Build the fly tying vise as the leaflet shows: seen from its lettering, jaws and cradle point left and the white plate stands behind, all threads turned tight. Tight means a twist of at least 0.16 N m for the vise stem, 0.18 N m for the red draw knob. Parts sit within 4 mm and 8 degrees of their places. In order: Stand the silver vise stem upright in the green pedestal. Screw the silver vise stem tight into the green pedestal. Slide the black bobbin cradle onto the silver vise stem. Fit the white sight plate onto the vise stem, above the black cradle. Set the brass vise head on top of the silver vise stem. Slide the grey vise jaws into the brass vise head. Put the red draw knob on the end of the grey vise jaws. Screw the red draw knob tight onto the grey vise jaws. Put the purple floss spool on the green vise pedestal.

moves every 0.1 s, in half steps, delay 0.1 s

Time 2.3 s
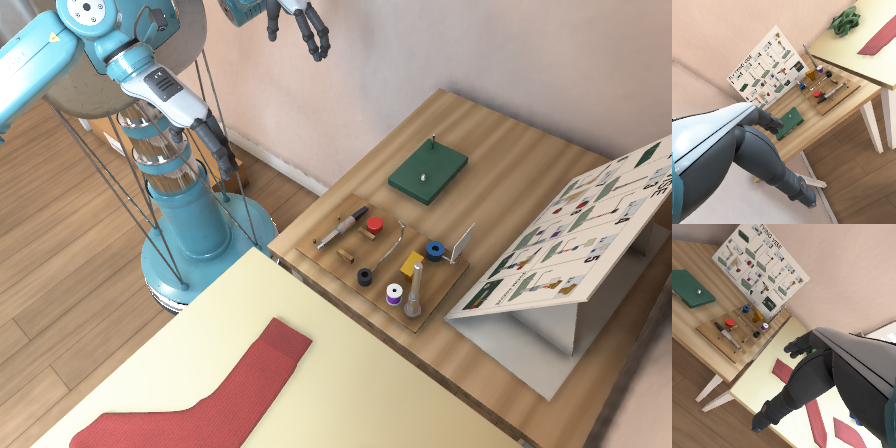C552 R444618375500600500580500439096t515488623i521606624m504606625e366589350 L475622448500600500420500561096t515512623i521394624m504394625e440628507

hold
B503498502
B509491509
B518482518
B527474526
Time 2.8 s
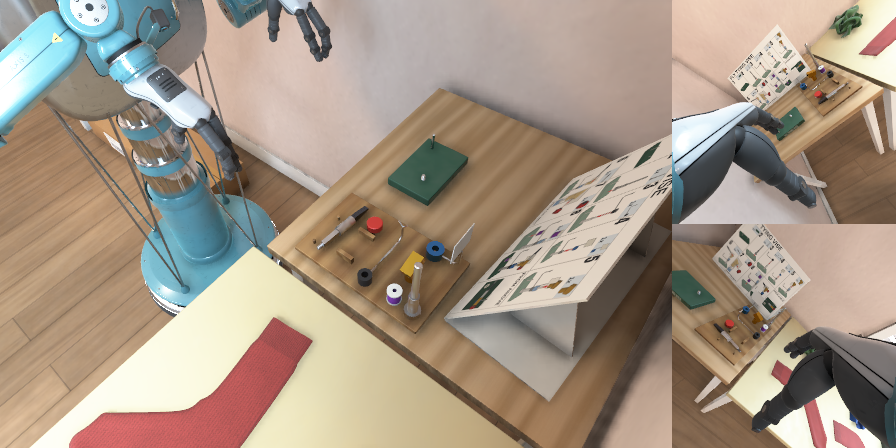C552 R447618373500600500581500441096t515488623i521606624m504606625e368589348 L476622447500600500419500559096t515512623i521394624m504394625e440628506

B535468533
B541463539
B545460542
B547458544
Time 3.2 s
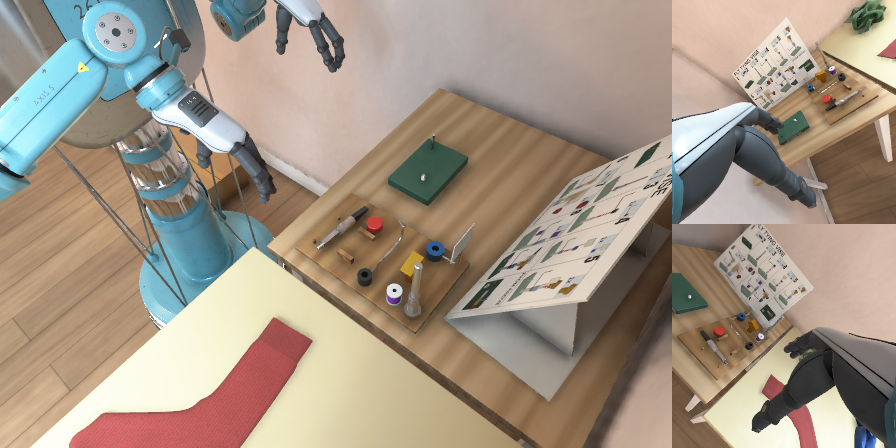C552 R459618361500600500586500448096t515488623i521606624m504606625e383589328 L481622438500600500414500552096t515512623i521394624m504394625e440628493

B546458544
B544460542
B540464539
B535469534
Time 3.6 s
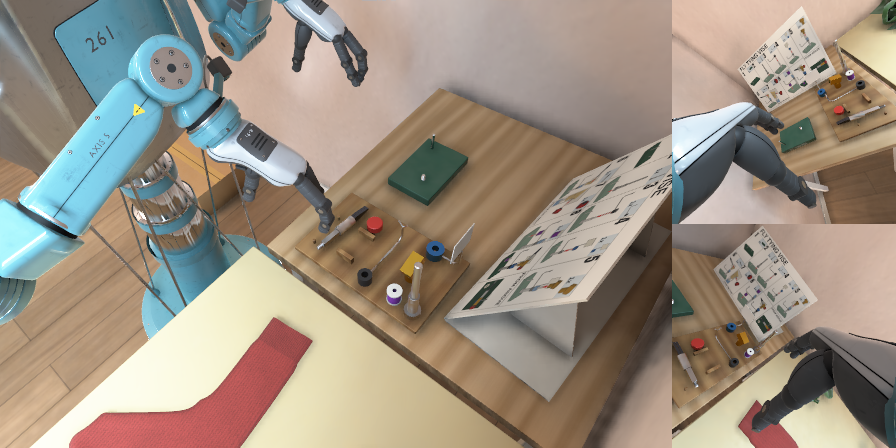C552 R481618345500600500592500462096t515488623i521606624m504606625e408589304 L491622424500600500408500538096t515512623i521394624m504394625e442628474

B528475526
B519482518
B509491510
hold
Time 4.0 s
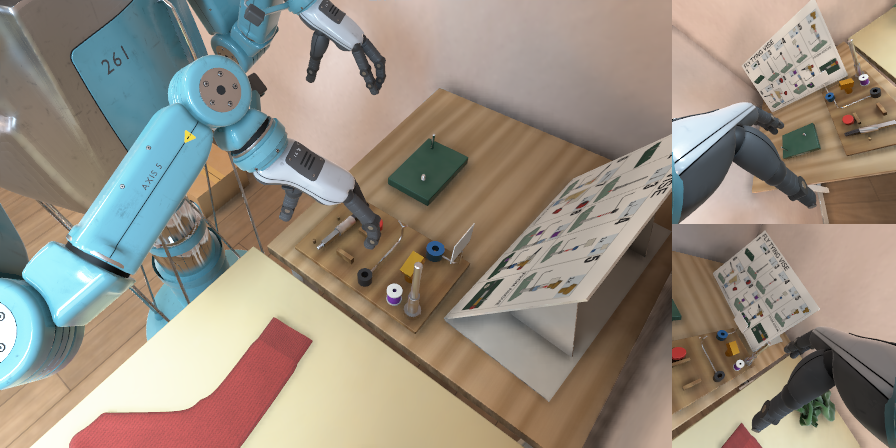C552 R493619338499600500595501469096t515488623i521606624m504606625e425589290 L498622418500600500405500531096t515512623i521394624m504394625e445628463

hold
hold
hold
hold
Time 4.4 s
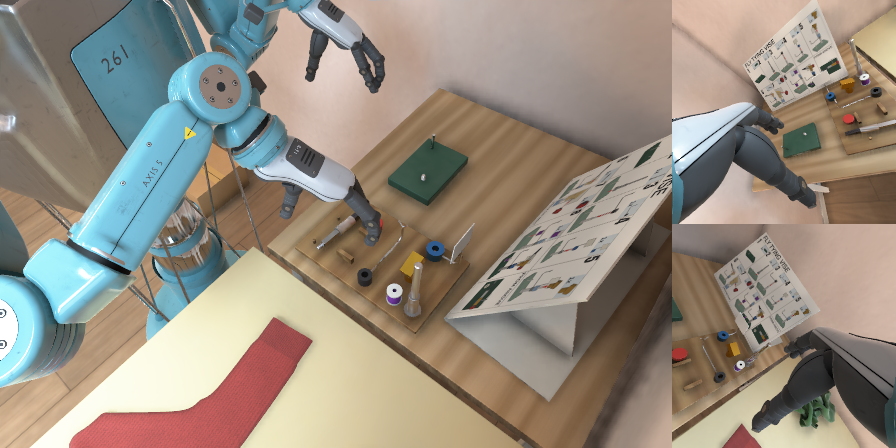C552 R492618339500600500595500469096t515488623i521606624m504606625e426589290 L497622419500600500405500531096t515512623i521394624m504394625e445628463

hold
hold
R500504500e500510502 L500504500
R500516500e499534508 L500514500e499516496
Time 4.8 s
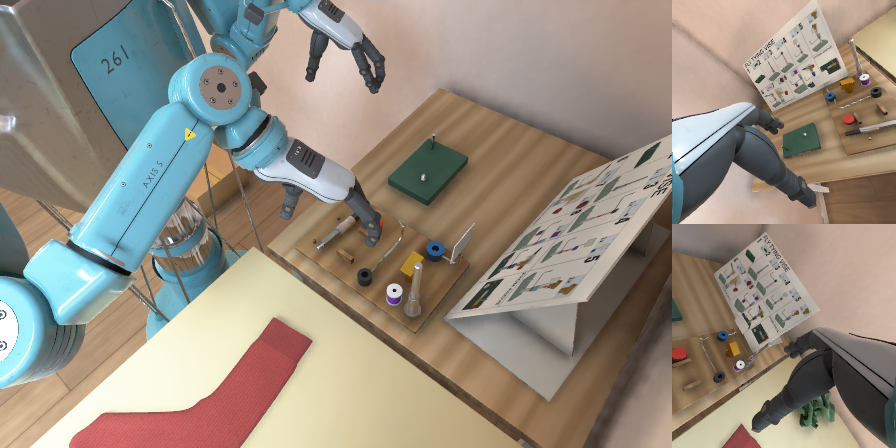C552 R492618339500600500595500469096t515488623i521606624m504606625e426589290 L497622419500600500405500531096t515512623i521394624m504394625e445628463

R500530500e498558514 L502530500e496530488
R500544500e498572514 L504548497500500502500e494542489
R502554500e498578514 L504564497501500504500e491548497
R502556500e498576514 L504566499501500504500e492548503
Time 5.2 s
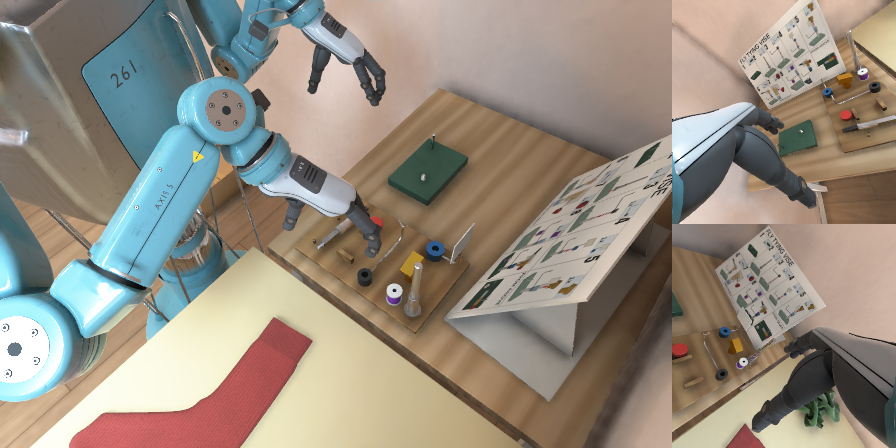C552 R492626339500600500595500469096t515488623i521606624m504606625e426600292 L498630418499600500405499531096t515512623i521394624m504394625e444634462

R500548500e502568512 L504558499503500504500e498546500
R500542500500500500500e504562510 L504552499503500504500e504544497
R500540500e505558507 L504550499e504544497
R500542500e505560507 L502552500501500504500e502546500
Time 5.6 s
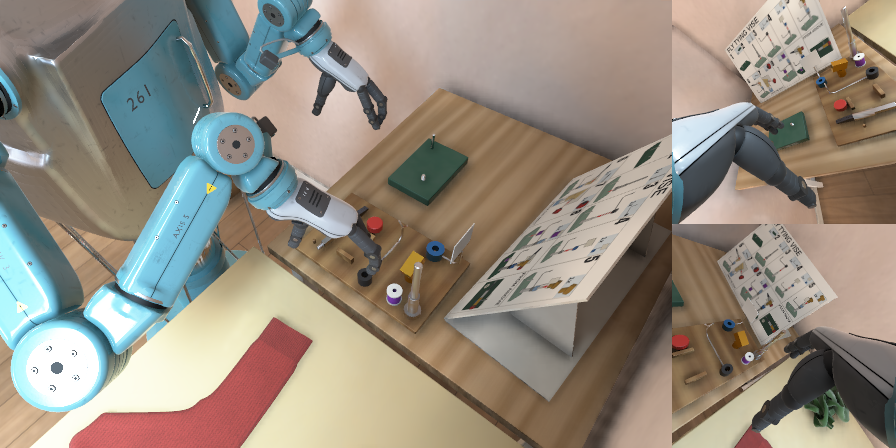C552 R493635339500600500595501469096t515488623i521606624m504606625e426615294 L498641418496600501405496531096t515512623i521394624m504394625e443644462

R500542500e506562509 L502554500501500504500e502544500
R500542500e506564511 L502554498501500504500e504544499
R500540500e506564513 L504554499501500504500e504546499
R500534500e508564515 L504546499501500504500e509544494
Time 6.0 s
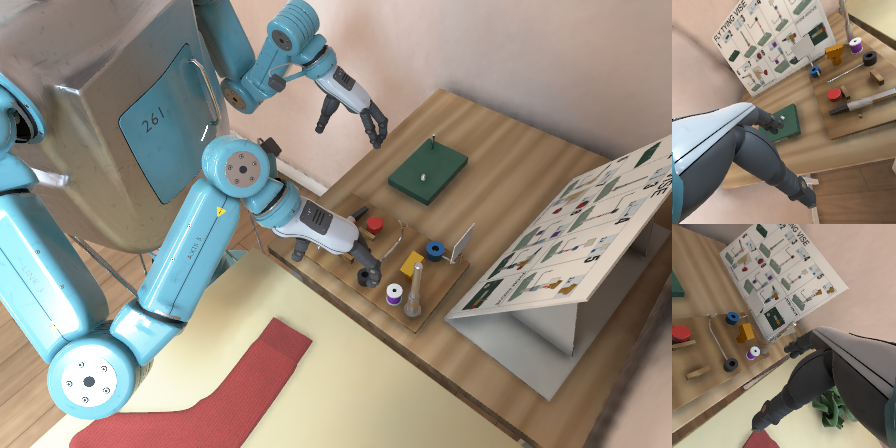C552 R493644339500600500595501469096t515488623i521606624m504606625e427628296 L499652418494600502405493531096t515512623i521394624m504394625e444653462

R498520500e511554518 L502530500e513536492
Re506532515
hold
hold
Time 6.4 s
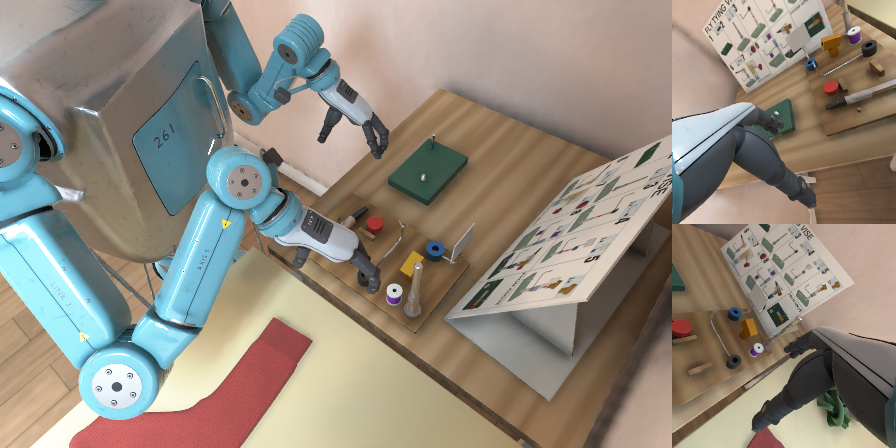C552 R492648339500600500595501469096t515488623i521606624m504606625e429639299 L499659418492600502405492531096t515512623i521394624m504394625e446661461

hold
hold
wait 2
Li501500500
Li502500500m501500500
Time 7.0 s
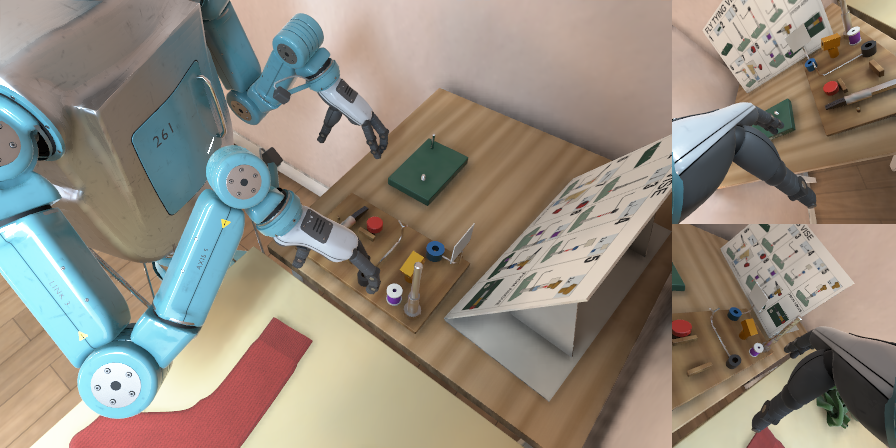C552 R492649339499600500595501469096t515488623i521606624m504606625e428639300 L499659418492600502405492531096t515512623i522394624m504394625e446660461

Lm502500500
Li502500500
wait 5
Ri501500500
Ri502500500m501500500
Rm502500500
Rm502500500
hold
Ri501500500
hold
Rt500501500i501497501m500499500 Lt500499500i500503501m500501500
R490494489500488500500t500506501i500490501m500493500 L501494482501508496500t500494501i500510501m500507500e521496505
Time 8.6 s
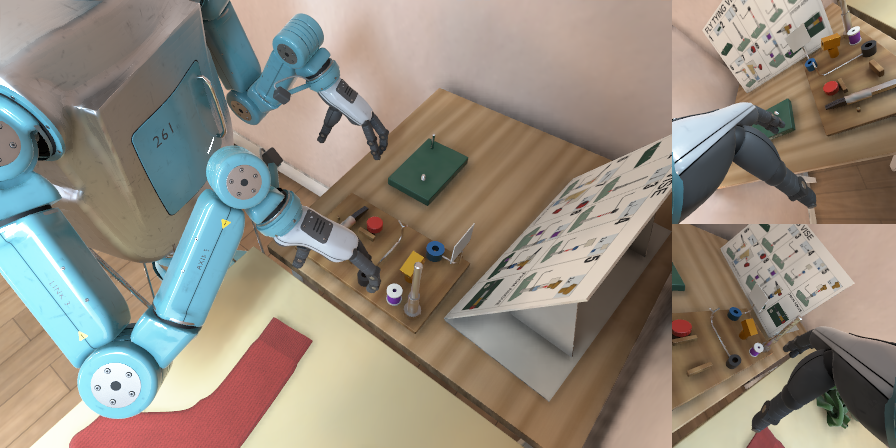C552 R492649339499600500595501469096t515488623i524605624m506606625e428639300 L499659418492600502405492531096t515512623i524395624m506394625e446660461

R477486471500472500500t500511501i500485501m500488500 L505484455503518491500t500489501i500515501m500512500e550488508
R462478453500454500500t500515501i500488500m500488500 L507476428502528488500t500485501i500512500m500512500e578478508
R452472441500444500500t500513500i500490500m500488500 L508470410502534486500t500487500i500510499m500512500e588472496
R447470438500438500500t500512500i500489500m500488500 L509468401503538483500t500488500i500511500m500512500e590466482
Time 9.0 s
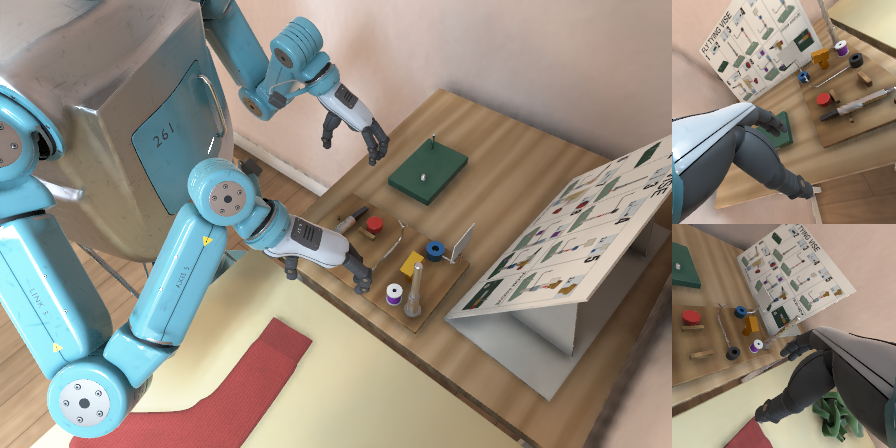C552 R489647335499600500598501482084t515496624i524593626m506598625e421636291 L500657412496600504408495539085t515504624i524407626m506402625e455658462

R445470436500436500500t500513500i500488500m500488500 L510466399503540481500t500487500i500512500m500512500e584462470
R445470436500436502500t500513500i500489500m500488500e402434445 L512466399501540482500t500487500i500513500m500512500e579456465
R445468436502436502500t500510500i500495500m500489500e412434459 L512466397501542482500t500489500i500512500m500512500e579448465
R447468438502436500500t500503500i500496500m500495500e427438471 L516468396505542481500t500490500i500505500m500512500e586434466
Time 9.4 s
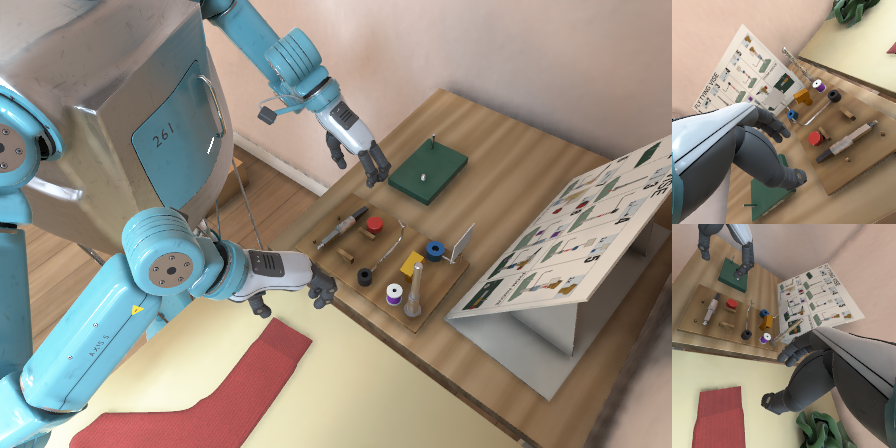C552 R478640322500600499596500527055t515511624i524580626m506583625e400623277 L502650391511599506422504563055t515489624i524420625m506417625e473650456

R450470441500438500500t500502500m500496500e446450480 L518470398507542481500t500493500i500505500m500505500e585422464
R460474452500448500500t500502500i500496500 L522470399509540478500t500498500m500505500e581412463
R468480463500460500500t500499500i500499500m500499500 L529472400509540478500i500501500m500501500e561420454
R480490477500476502500t500501500 L533474402513542478500t500494499i500503499m500505499e538434443
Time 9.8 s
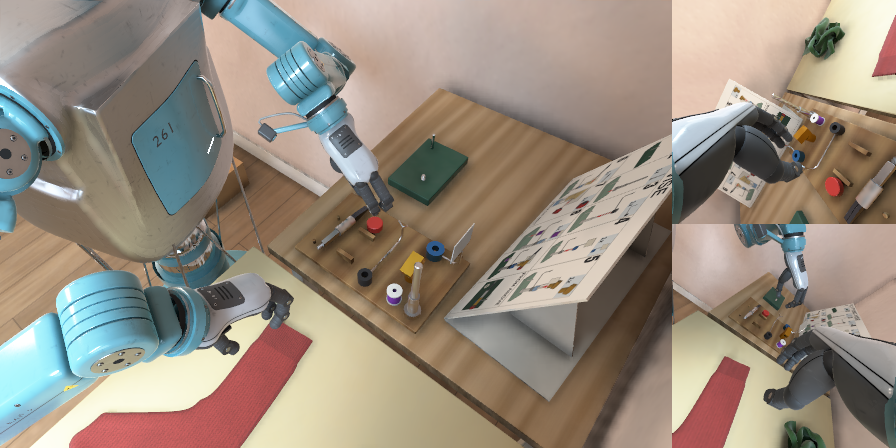C552 R468634309501600500575500566042t515518624i524575626m506575625e388612272 L506644370526596506445510583034t515477624i524429625m506428625e491634448

R491498491500490502500 L535476401515542477500t500498500i500501500m501501500
R498500498 L538478407514538475500t500494499i500503500m500503499
L539480413514536475500t500501500i500499500m500499500
L533484426513532478500i500499500
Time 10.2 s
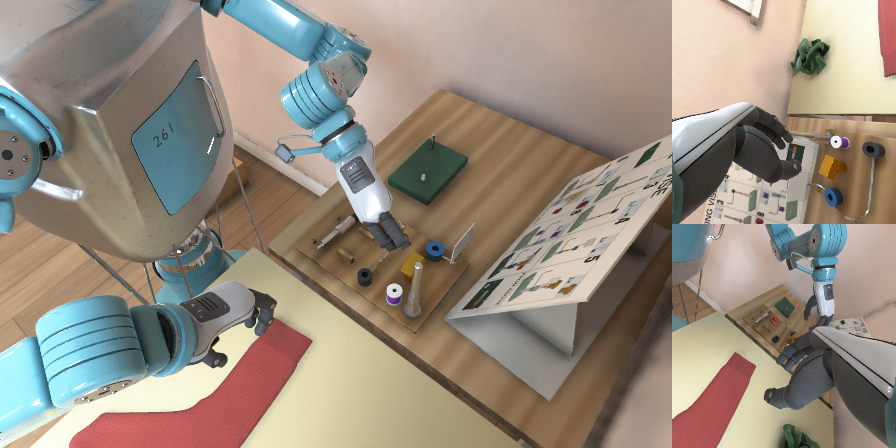C552 R464632305500600500565500576041t515519624i524574626m506575625e387611272 L515638348546589506475506597028t515475624i524432625m506431625e496621435

L527488443511524482500e504456461
L517492465506514489500e505466479
L508496487
hold
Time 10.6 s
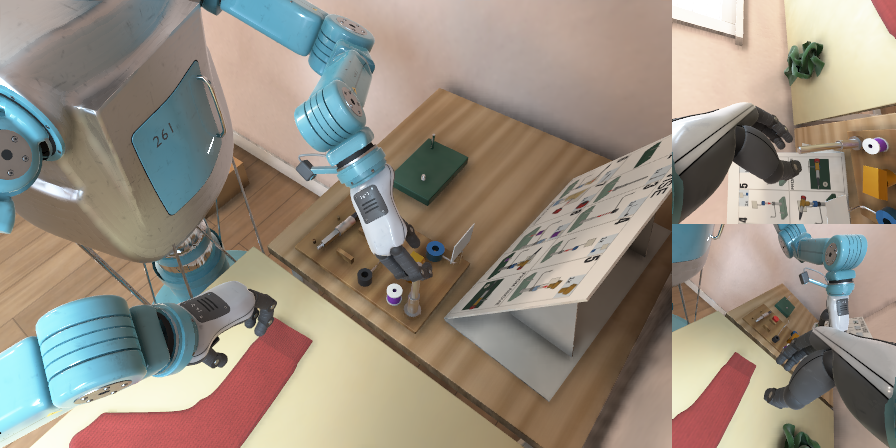C552 R464632305500600500565500576040t515519624i524574626m506575625e387611272 L522635335557582504492500600030t515475624i524431625m506431625e497612427

L500500500500502500500
hold
hold
L500524500
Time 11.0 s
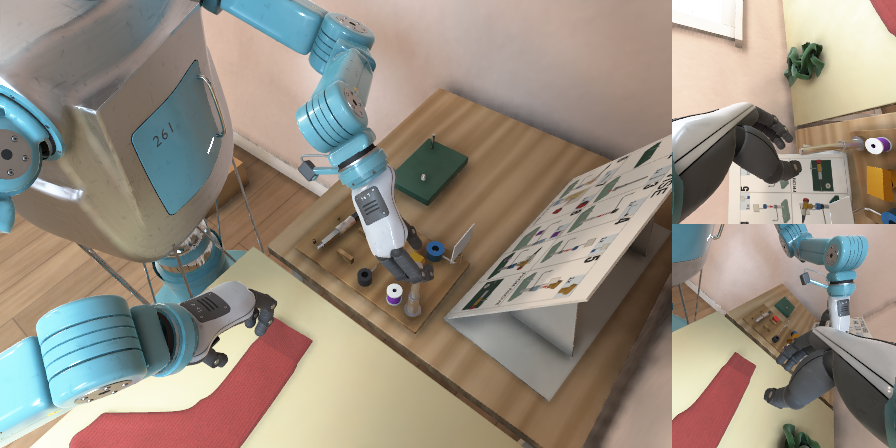C552 R464632305500600500565500576040t515519624i524574626m506575625e387611272 L522635335558582504494500600030t515475624i524431625m506431625e497612427

L500552500
L500578500
L500594500
L498600502
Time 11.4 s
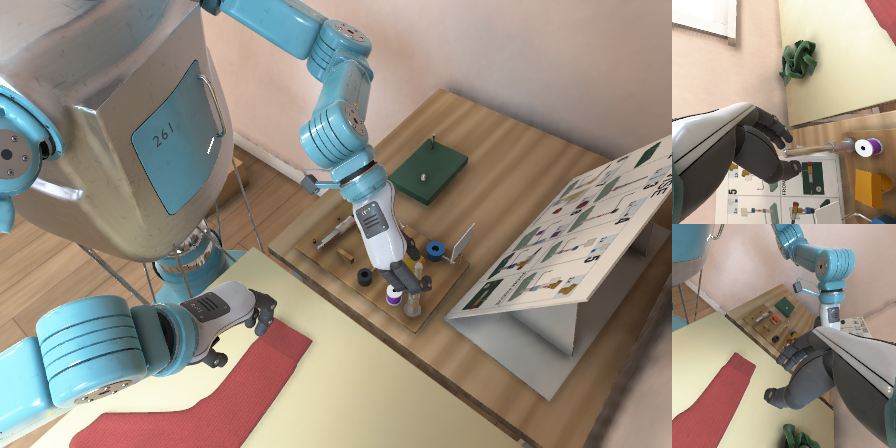C552 R464632305500600500565500576040t515519624i524574626m506575625e387611272 L522642335558582504494500600030t515475624i524431625m506431625e496617428

L498594502
L500572500
L500552500
L500526500
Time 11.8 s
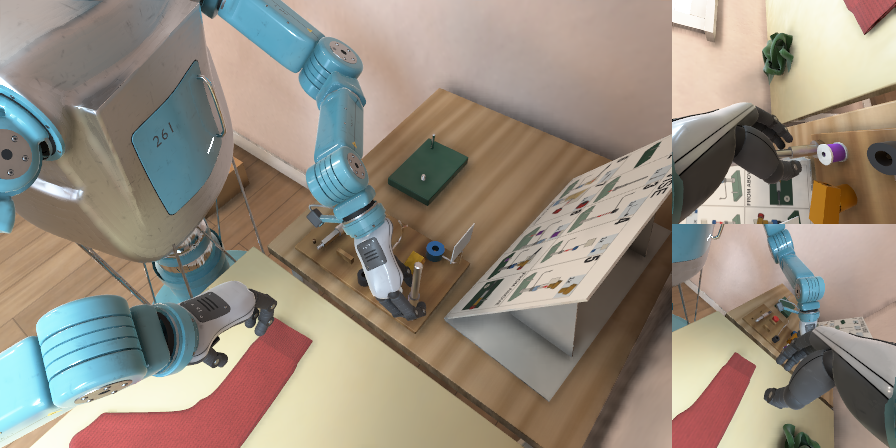C552 R464632305500600500565500576040t515519624i524574626m506575625e387611272 L522663335558582504494500600030t515475624i524431625m506431625e491625429

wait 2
Lt500498500i500502500m500502500
L500500500t500496500i500504500m500504500
hold
Lt500497500i500504500m500504500
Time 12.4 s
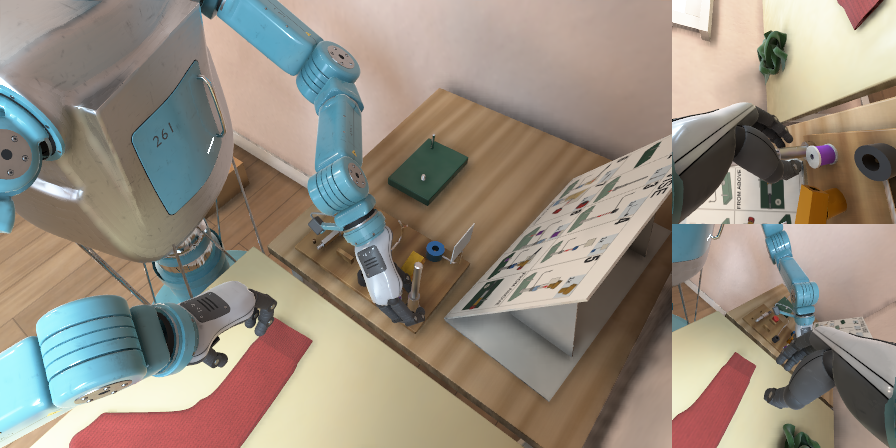C552 R464632305500600500565500576040t515519624i524574626m506575625e387611272 L522666335558582504494500600027t515474624i524432625m506432625e490627429

Lt500497500i500504500m500504500
Li500504500m500504500
Lt500497500i500504500m500504500
Lt500497500i500504500m500504500
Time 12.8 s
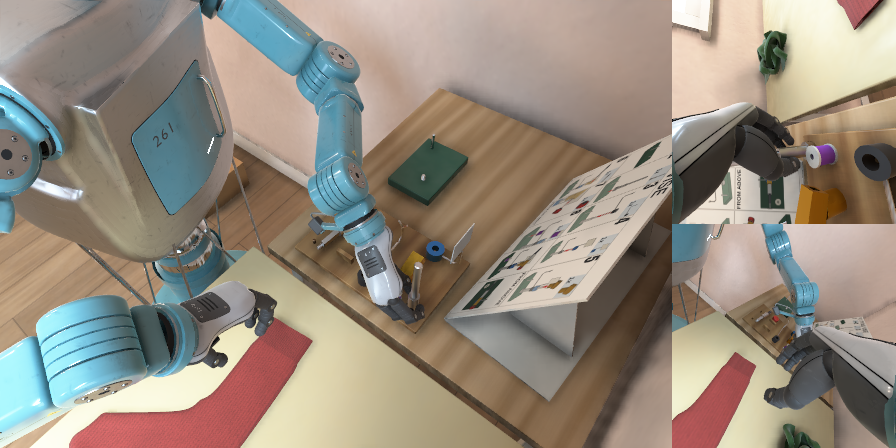C552 R464632305500600500565500576040t515519624i524574626m506575625e387611272 L522666335558582504494500600018t515470624i524437625m506437625e490627429

Lt500497500i500504500m500504500
Lt500501500i500505500m500504500
Lt500497499i499501499m500501499
Lt501488497i499504498m500504498
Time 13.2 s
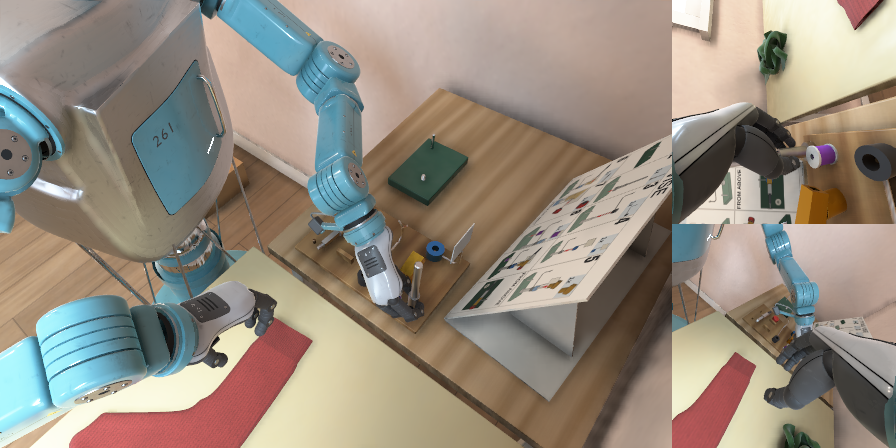C552 R464632305500600500565500576040t515519624i524574626m506575625e387611272 L522666335558582504494500600014t515470624i524441626m506441625e490627429

Lt502479493i498506497m500506496
Lt502479493i499508497m500508496
Li498509497m499509496
Li498510497
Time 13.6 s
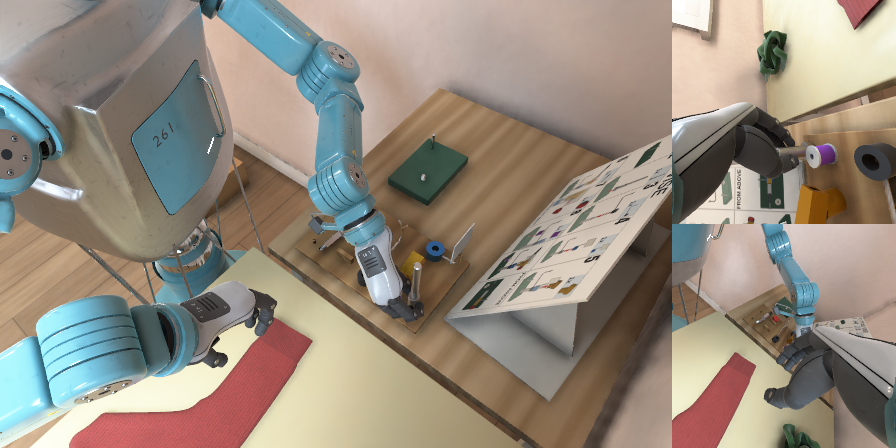C552 R464632305500600500565500576040t515519624i524574626m506575625e387611272 L522666335558582504494500600011t516466624i524441625m507441625e490627429

hold
Lm500509496
hold
hold
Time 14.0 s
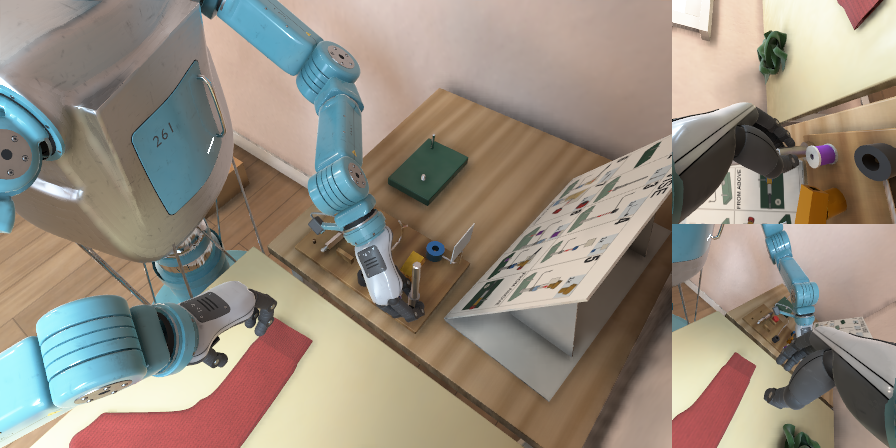C552 R464632305500600500565500576040t515519624i524574626m506575625e387611272 L522666335558582504494500600010t516467624i523441625m505441625e490627429

hold
hold
hold
hold
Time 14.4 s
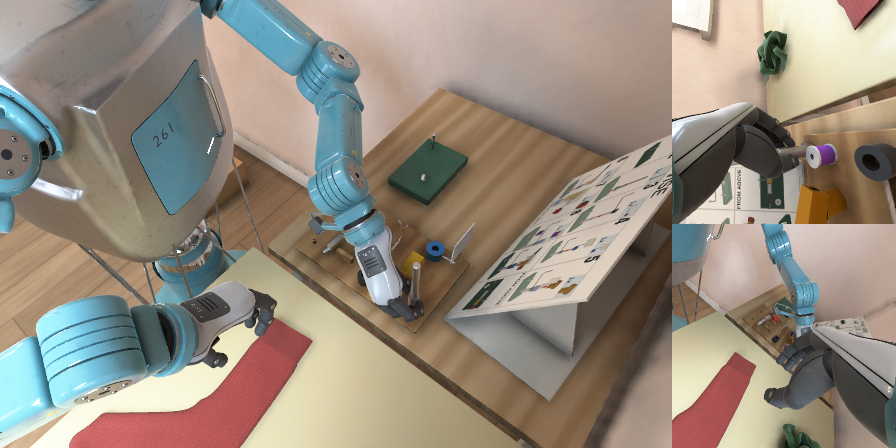C552 R464632305500600500565500576040t515519624i524574626m506575625e387611272 L522666335558582504494500600011t516467624i523441625m506441625e490627429

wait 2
L500498500
L500482500
L500460500
L501434504500498500500e520470501
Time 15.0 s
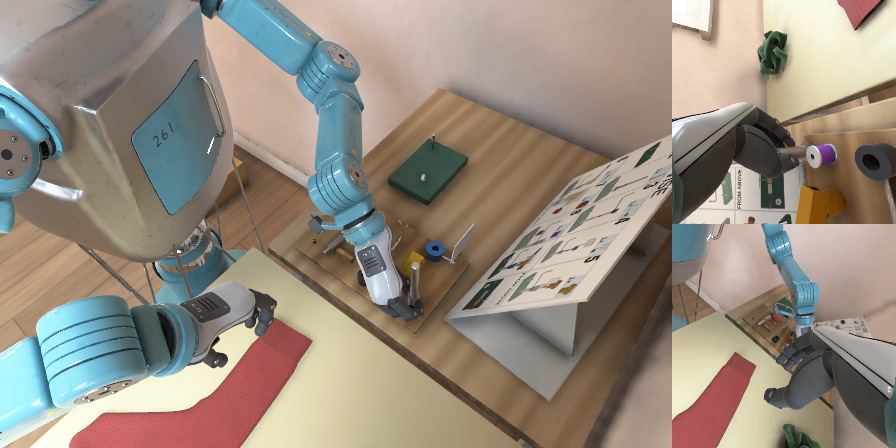C552 R464632305500600500565500576040t515519624i524574626m506575625e387611272 L522665335558582504494500600011t516467624i523441625m506441625e491626429

L502418512500492502500
L507412529498484502500
L510416549498474500500
L516438572498462500500
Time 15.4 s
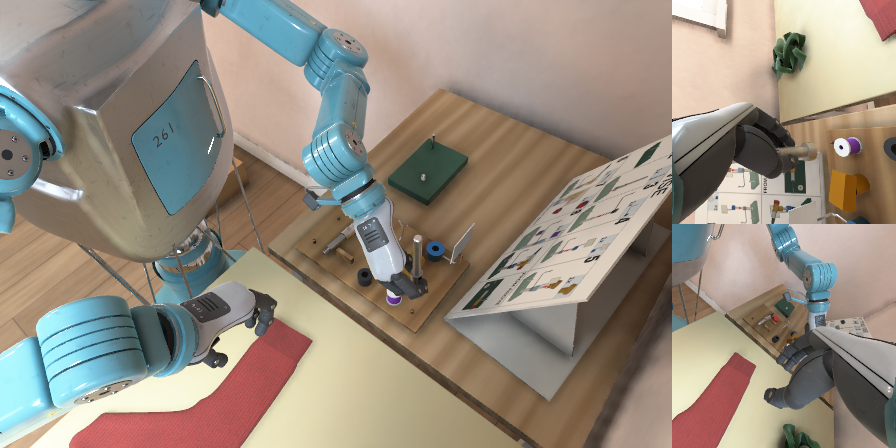C552 R464632305500600500565500576040t515519624i524574626m506575625e387611272 L522650338557582506488500599010t516467624i523441625m506441625e495620430

L518464588496452503500
L521492596496446503500
L522510600498444502500e502516540
L522520600498444502500e501518542
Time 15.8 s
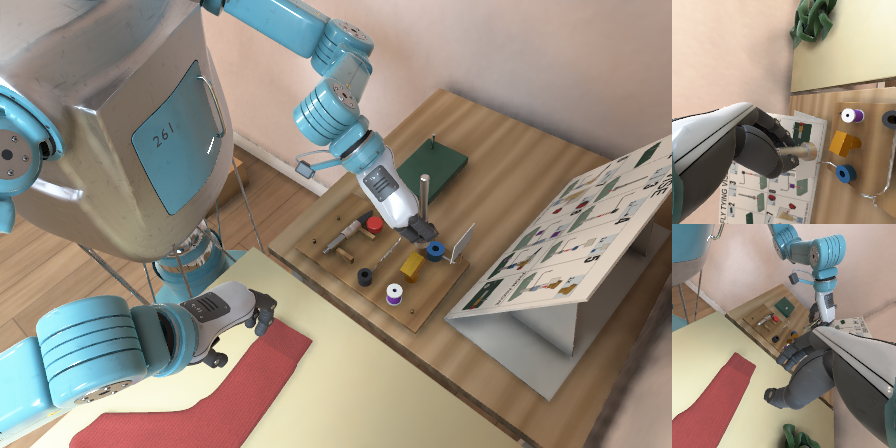C552 R464632305500600500565500576040t515519624i524574626m506575625e387611272 L526641356551583521458502591010t516467624i523441625m506441625e497621437

L520524600496446503500t500482493e499522543
L520526600496446503500
L522526600498446502500
L524524599498446500500
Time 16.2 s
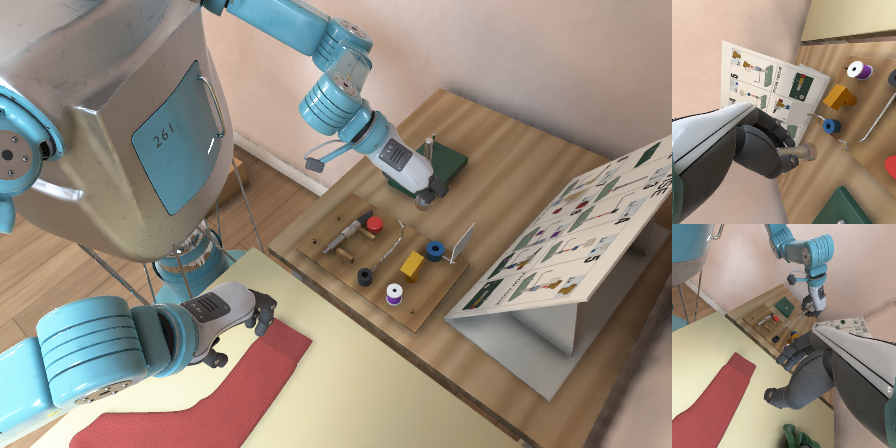C552 R464632305500600500565500576040t515519624i524574626m506575625e387611272 L530646378538585537427503568010t515467624i523441625m506441625e497625446

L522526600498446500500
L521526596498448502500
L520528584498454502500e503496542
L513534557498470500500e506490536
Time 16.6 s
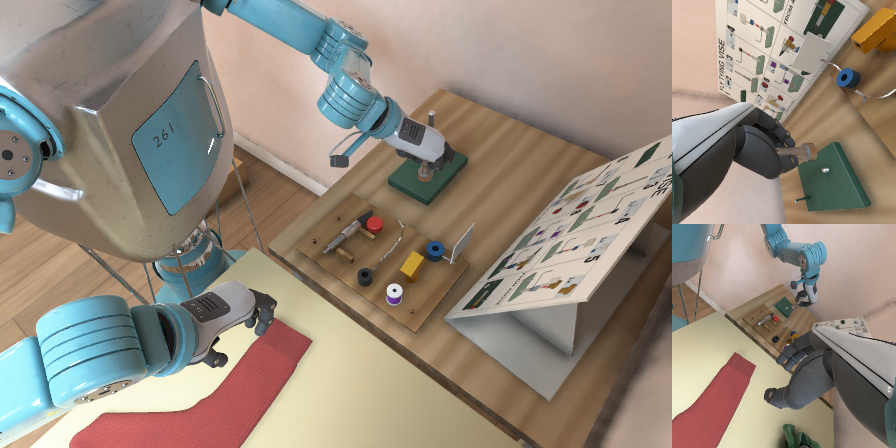C552 R464632305500600500565500576040t515519624i524574626m506575625e387611272 L534651399520586546406503535010t515467624i523442625m506441625e495629455

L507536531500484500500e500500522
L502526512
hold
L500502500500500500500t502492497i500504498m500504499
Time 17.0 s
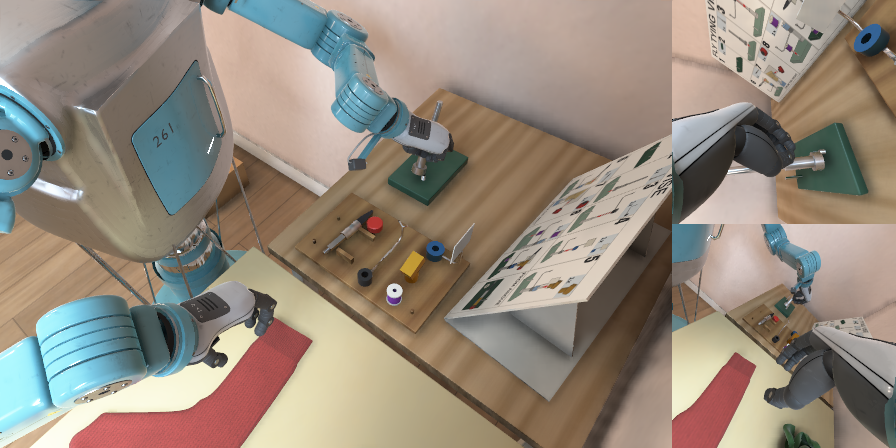C552 R464632305500600500565500576040t515519624i524574626m506575625e387611272 L535657407513587548402503520000t515458621i522448623m506445623e495629460

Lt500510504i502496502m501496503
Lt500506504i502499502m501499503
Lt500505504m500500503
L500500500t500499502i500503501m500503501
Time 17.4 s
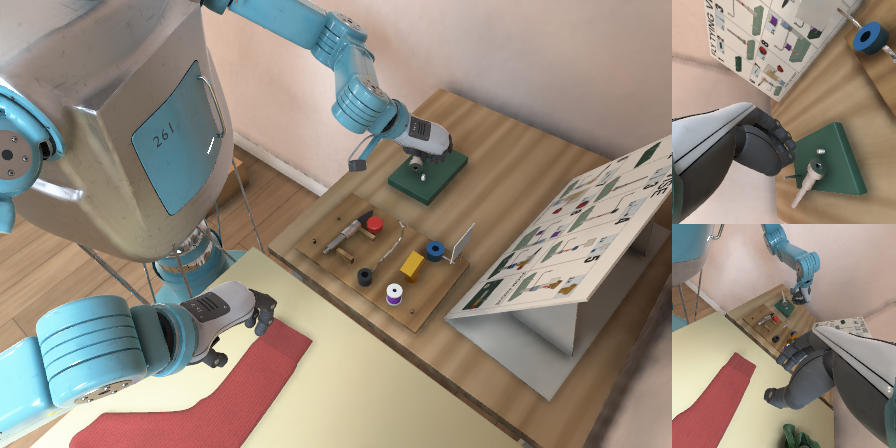C552 R464632305500600500565500576040t515519624i524574626m506575625e387611272 L535658407513587548402503520000t515459622i523446624m506447623e495629460

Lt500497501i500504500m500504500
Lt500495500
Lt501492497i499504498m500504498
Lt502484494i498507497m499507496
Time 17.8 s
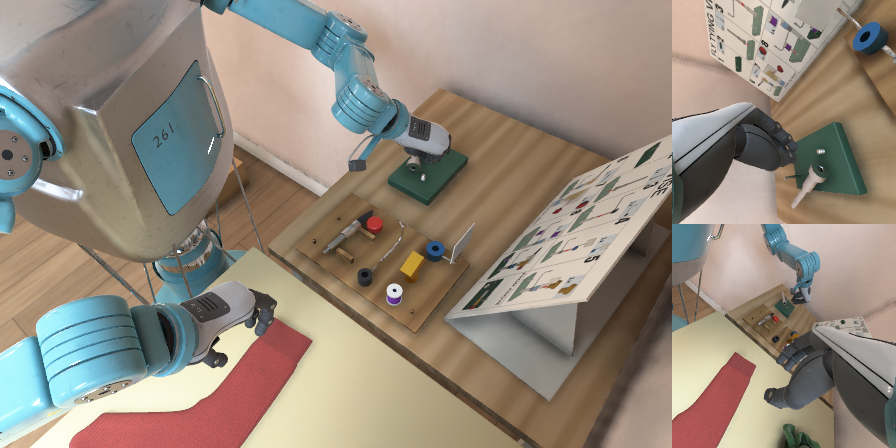C552 R464632305500600500565500576040t515519624i524574626m506575625e387611272 L535658407513587548402503520000t515460625i524449625m507449625e495629460

hold
L500500502498500500500t501491497i499504499m499504498
L500502510486500504500t500499499i500499500m500499500
L499504518471502509500t500510501i501490501m500488501
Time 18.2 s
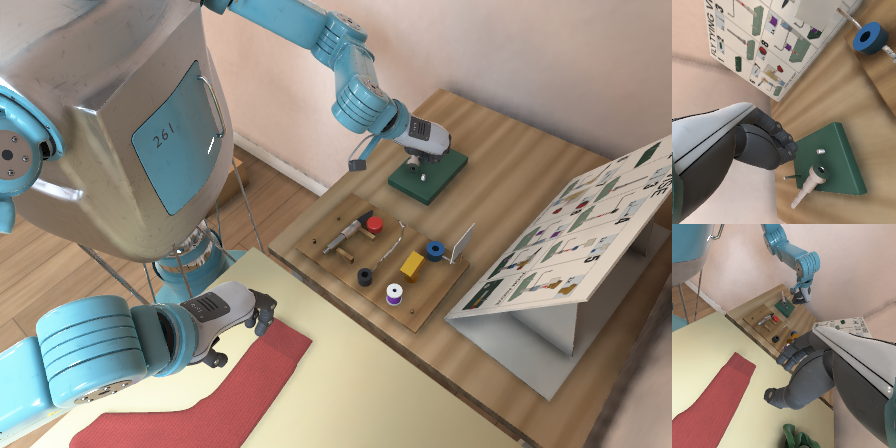C552 R464632305500600500565500576040t515519624i524574626m506575625e387611272 L535658407513587548402503520000t515456624i524450625m506450625e495629461

L497504529457502511500t500518501i501483501m500485501
L497504535449502512500t500518501i500483501m500483501
L498506537446504515500t500512500i499489500
L498508539444504515500
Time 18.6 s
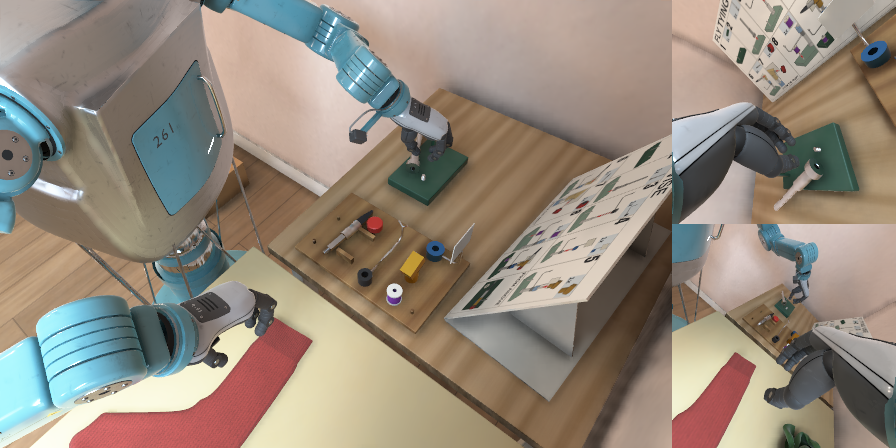C552 R464632305500600500565500576040t515519624i524574626m506575625e387611272 L535659412506597522402502521020t515471625i525436626m506436626e490632475

L496510539444502515500e444494604
L496510537444502515500
L497508535447504512500
L499508533451502512500
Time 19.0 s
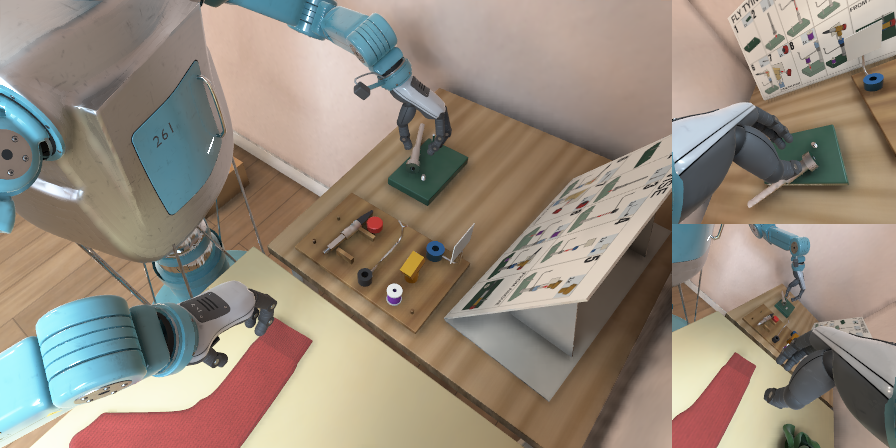C552 R464632305500600500565500576040t515519624i524574626m506575625e387611272 L534661417497599486403500523030t515475624i524431626m506431626e479632496

L500508526459502511500
L501506518471502507500
L500502510484500503500
hold
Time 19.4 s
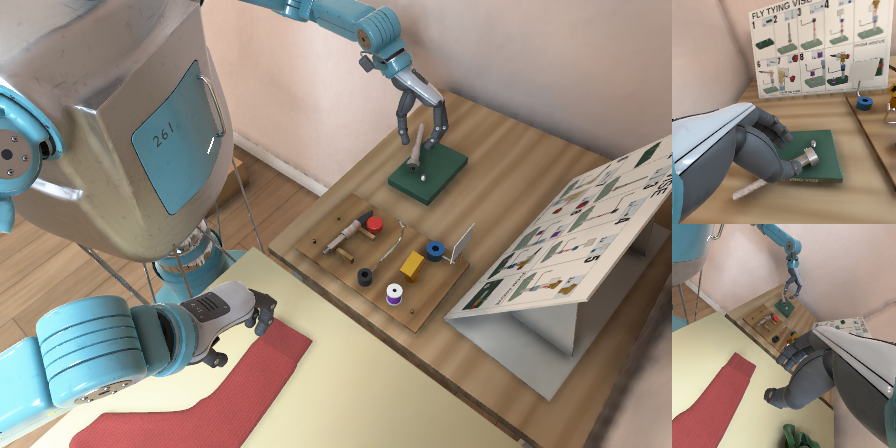C552 R464632305500600500565500576040t515519624i524574626m506575625e387611272 L533662422488589455403499525030t515476624i524431626m506430626e469628508

hold
L502502498500500500500
hold
L500500500
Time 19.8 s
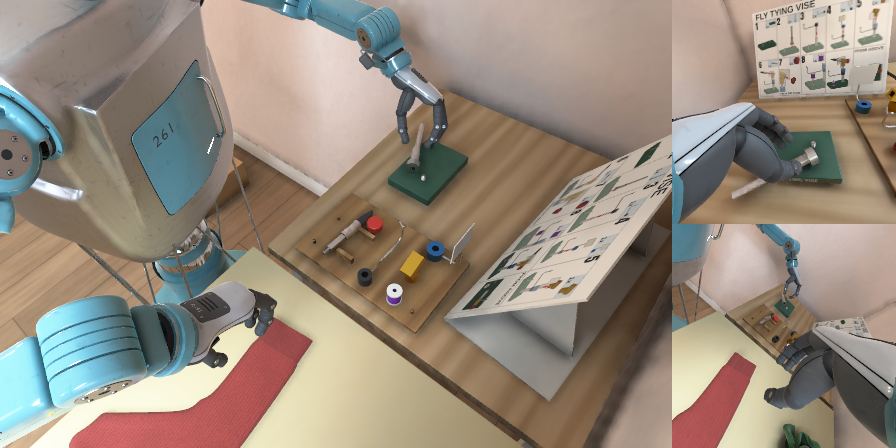C552 R464632305500600500565500576040t515519624i524574626m506575625e387611272 L533662423488587451403500524030t515476624i524431626m506430626e469628509

hold
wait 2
L500520500
L498538502
L498544500
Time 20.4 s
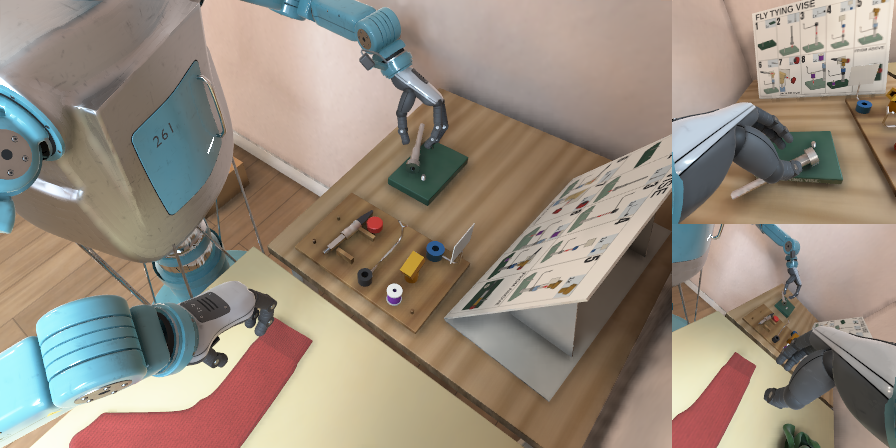C552 R464632305500600500565500576040t515519624i524574626m506575625e387611272 L533663423488587451403500524030t515476624i524431626m506430626e468629509

L500538500
L500524500
hold
hold
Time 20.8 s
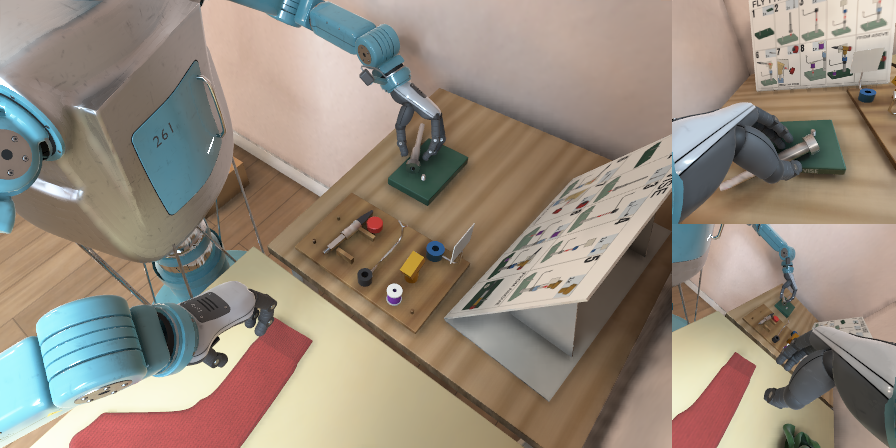C552 R464632305500600500565500576040t515519624i524574626m506575625e387611272 L533671423488586451403500525030t515476624i524431626m507431625e467631508

Lt500497500i500504500m500503500
Lt500495500i500506500m500505500
Li500506500m500505500
Lt500496500i500506500m500506500
Lt500496500i500506499m499507499
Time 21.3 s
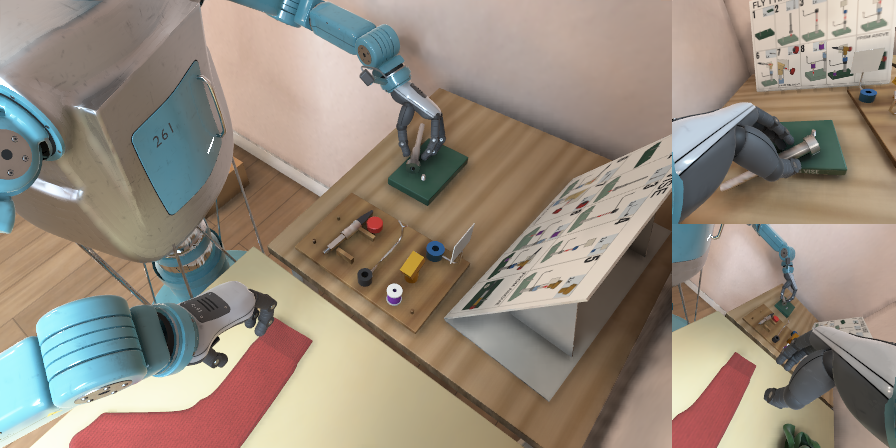C552 R464632305500600500565500576040t515519624i524574626m506575625e387611272 L533671423488586451403501524024t515473624i524435626m507432626e467631508

Li500506500m499507499
Lt500496500i500506500m499507499
Lt500501500i499500500m500506499
Lm500506500
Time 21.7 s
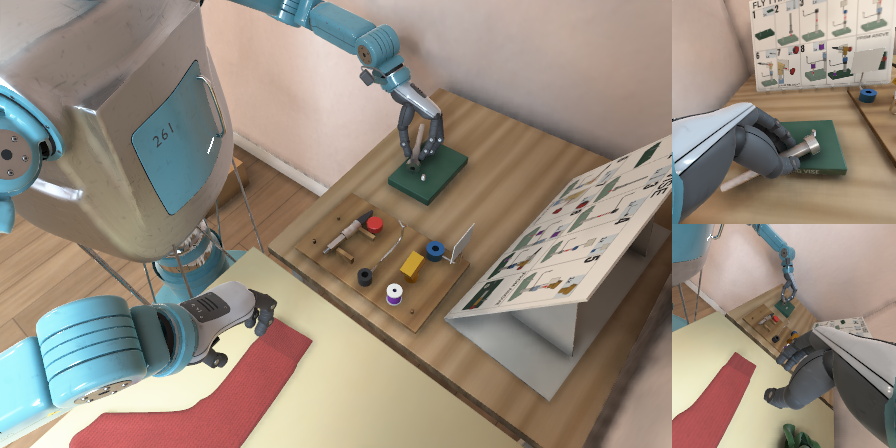C552 R464632305500600500565500576040t515519624i524574626m506575625e387611272 L533671423488586451403501524015t516469625i524441626m506438626e467631508

Lt500498499i499503499m500501499
Lt500488497i499508498m500503498
Lt501479494i499512497m499507496
L498500500t502474491i498513495m499510495
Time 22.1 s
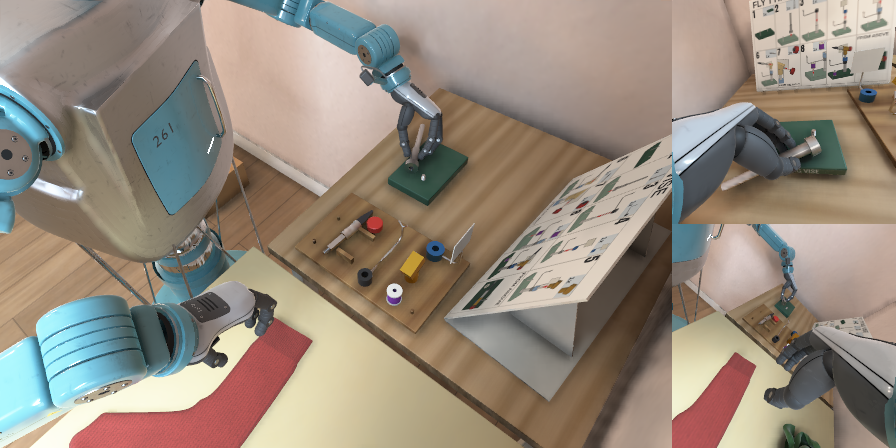C552 R464632305500600500565500576040t515519624i524574626m506575625e387611272 L533671423488586451403501524014t516471624i523442626m507440626e467631508

L500488500
L500478500m499510495
L502468500i497512495
L500468500
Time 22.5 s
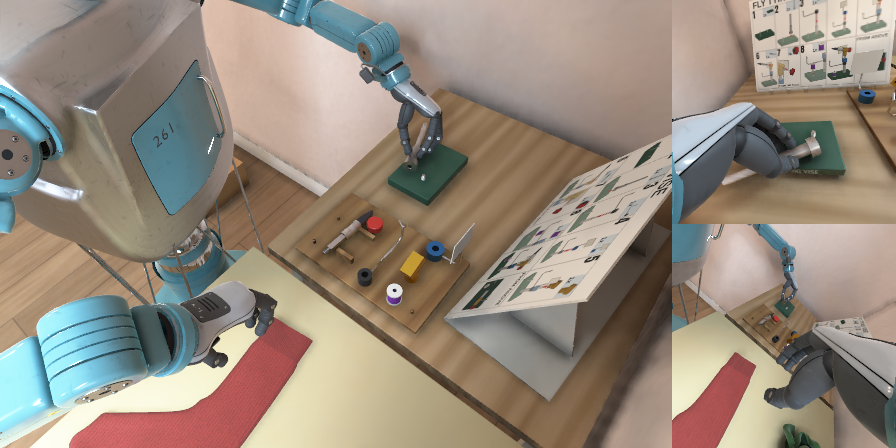C552 R464632305500600500565500576040t515519624i524574626m506575625e387611272 L533669423488587451403500525011t514468624i524444625m506441625e467631508

L500478500
hold
hold
hold
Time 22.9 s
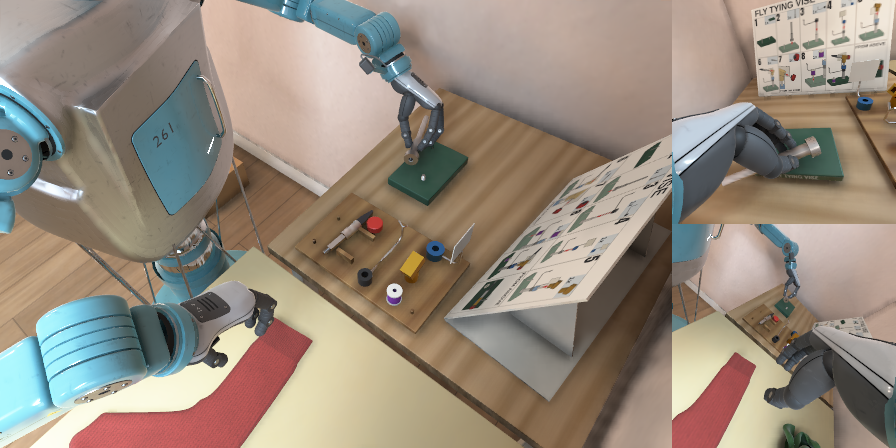C552 R464632305500600500565500576040t515519624i524574626m506575625e387611272 L533665423488587451403500524011t514468624i524444625m506441625e468629509

hold
L499496494509502494500t505476491i497513495
L498492488520504489500
L499488484528506485500
L499486484532506483500
